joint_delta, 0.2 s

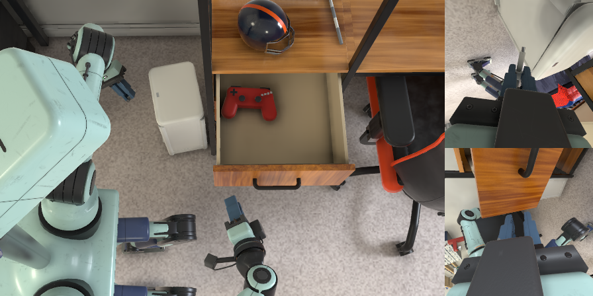R joints 11 33 42 102 21 44 -27, 319 118 680, -22 84 -50, 38 -40 -84, 20. L joints 81 57 -17 83 60 75 -46, -14 549 365, 52 -40 -75, 85 16 50, 13. Torso joints 23. Camera 293 -83 1795, 0 30 -96, 100 -1 0

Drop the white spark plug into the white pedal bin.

L490509505500514485514487
